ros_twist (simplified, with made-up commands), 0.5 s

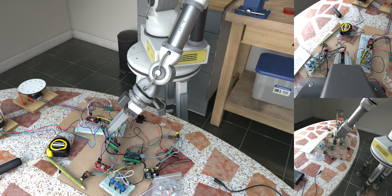R 302 433 74, 68 5 -73, -16 -97 -21, 10. Camera 313 984 625, -18 -77 -62, -97 22 1

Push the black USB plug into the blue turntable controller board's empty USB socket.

twist: {linear: {x: -0.006, y: -0.001, z: -0.009}, angular: {x: 0.00, y: 0.00, z: 0.00}}
gripper: {position: 0.005}
